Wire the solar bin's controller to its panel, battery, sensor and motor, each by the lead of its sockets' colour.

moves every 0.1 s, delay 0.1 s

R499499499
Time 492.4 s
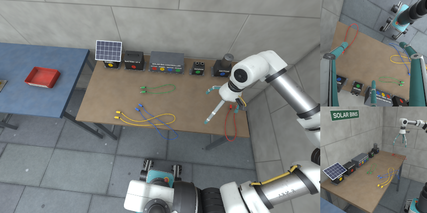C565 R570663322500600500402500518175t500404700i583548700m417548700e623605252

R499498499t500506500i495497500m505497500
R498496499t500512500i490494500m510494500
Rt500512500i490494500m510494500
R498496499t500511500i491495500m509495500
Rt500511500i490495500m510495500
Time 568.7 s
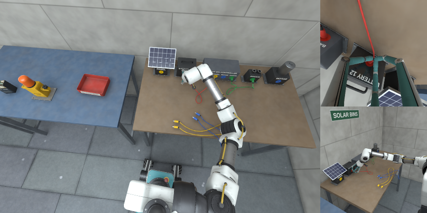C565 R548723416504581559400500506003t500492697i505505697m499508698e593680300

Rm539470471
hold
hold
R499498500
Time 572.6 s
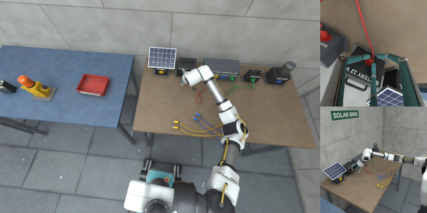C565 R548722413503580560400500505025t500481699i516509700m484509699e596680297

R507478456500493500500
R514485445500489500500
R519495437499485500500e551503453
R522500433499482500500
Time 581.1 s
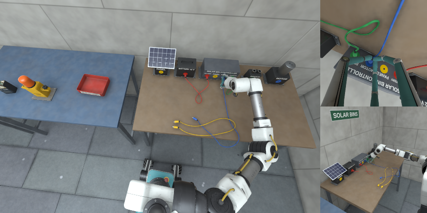C565 R619724406511576564402499518002t500489698i503502697m499507697e623680272

R497498517
Rt500535484
R497497510502499499500t500537482i458476472m535473475
R497497506t500540480i455475469m537471472
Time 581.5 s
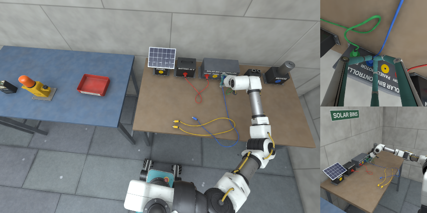C565 R619724409511577563402499519002t500489698i504502697m501507696e620679276

R497498504i454474468
R497498504t500540480i453474467m538471471
R497498504
hold
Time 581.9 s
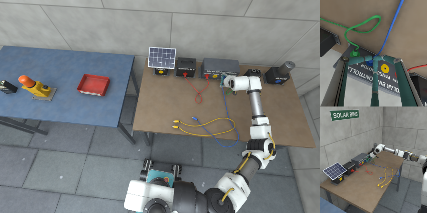C565 R619724409512576563402500519002t500489697i504502697m501507696e621679275

hold
R497498500
R497499496
R497499496
hold
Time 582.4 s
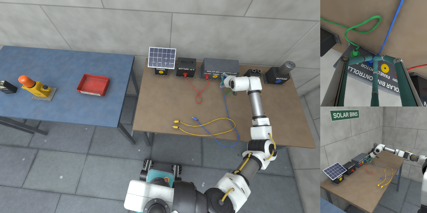C565 R619723408512576564402500519002t500490697i504502697m501507696e621679273

Ri455475468m537471471
hold
Rt500539481i455475469m537471472
hold
Rt500535483i460477473m533475476
Rt500519492i479488488m515485490
Rt500499500i503502499m493498501
R498499497t500492502i512507502m484503504
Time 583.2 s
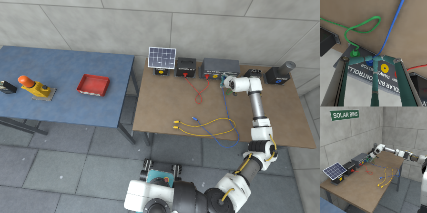C565 R618723407512576564402500518002t500490697i504502697m501507696e622680272

Rt500492502i514508502
Rt500493502i514507503m491503502
Rt500498501
Rt500501500i500500501
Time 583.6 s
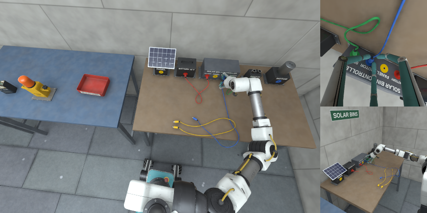C565 R618723407511576564402500518025t500481700i517510699m485510700e622680272

Ri497498500
hold
R498494496t500499500i499500499m499500500
R497489491
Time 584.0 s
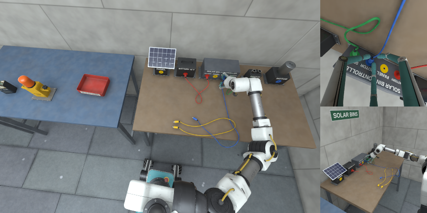C565 R619724407511576564402500518024t500482700i517509700m485510699e622680272

R494481482500499500500t500496500i503502500m496502500
R491475472499498500500
R483476462499494500500
R475483453499490500500m499500500
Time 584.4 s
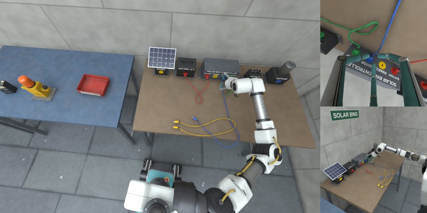C565 R617718401510576564401500517031t500478700i518511700m481511699e625678268

R467491446498486500500
R462497442498483500500e522495456
R459499440498481500500
R458502440498481500500
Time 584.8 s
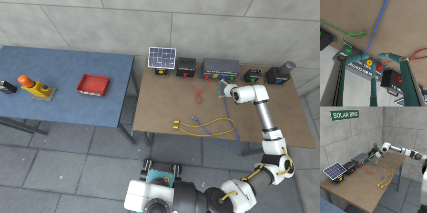C565 R608715386503577564400500504032t500478700i519511700m480511699e632677256

R457501440498481500500
R457502440497481500500
R457501440497480500500
R457502440497480500500
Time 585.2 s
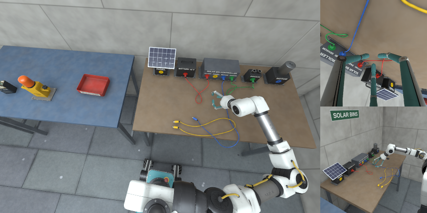C565 R591716364488578561402501480032t500478700i519511700m480511699e638674242

R457502441498481500500
R457502441498481500500
R458503442498481500500
R458505444498481500500
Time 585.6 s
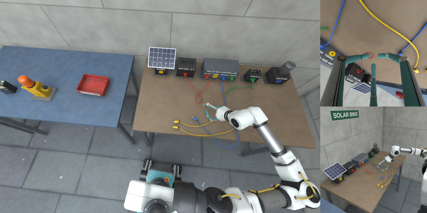C565 R578717346477579556408501462032t500478700i519511700m480511699e641670230

R461510453498483500500
R467516467498487500500
R477517482
R487512492499496500500
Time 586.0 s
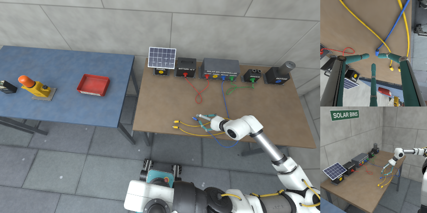C565 R564721329467581549417500444032t500478700i519511700m480511699e642666223

R494505497
hold
hold
hold
R498508502t500498500i502501500m498501500
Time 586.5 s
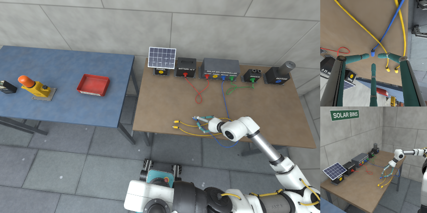C565 R562723328466581548419500442032t500478700i519511700m480511699e642668224

R497517505
R497524505i502501500e498506504
R498524504
R498519501
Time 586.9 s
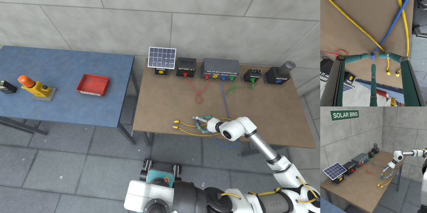C565 R562729330466581548419500442036t500476700i521512700m479512700e641670225

R499514500
R499511500i506501502
Rt500506500i503498503m505497500
Rt500512500i501495504m510495500
